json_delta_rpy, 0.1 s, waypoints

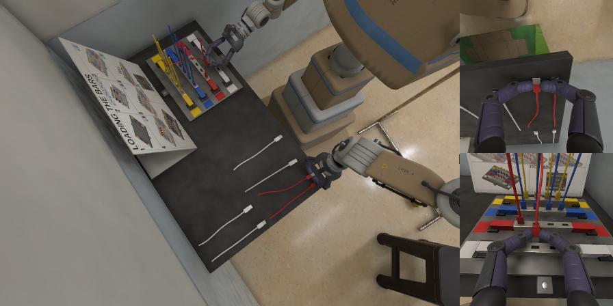R 459 -220 44, 90 17 -41, 19 -98 0, 7, tips 0 -13 144, 0 11 145. L 312 317 0, 22 2 -97, -9 100 0, 8, tips 0 13 128, 0 -12 130. Base. Camera 629 321 860, -11 -22 -97, -91 42 0

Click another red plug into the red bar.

{"right": {"position": {"x": -6.1, "y": -1.1, "z": 0.8}, "rotation": {"roll": 0.0, "pitch": 0.2, "yaw": 0.0}, "grip": 0.00, "thumb": {"thumb_x": 0.0, "thumb_y": 23.3, "thumb_z": -11.6}, "index": {"index_x": 0.0, "index_y": -34.0, "index_z": -21.1}}, "left": {"position": {"x": -0.5, "y": 0.2, "z": -0.9}, "rotation": {"roll": 0.0, "pitch": 0.0, "yaw": 0.1}, "grip": 0.00, "thumb": {"thumb_x": 0.0, "thumb_y": -2.4, "thumb_z": -0.8}, "index": {"index_x": 0.0, "index_y": 3.7, "index_z": -2.2}}, "base": {"forward": -0.1, "left": -0.1, "turn_left": -0.1}}
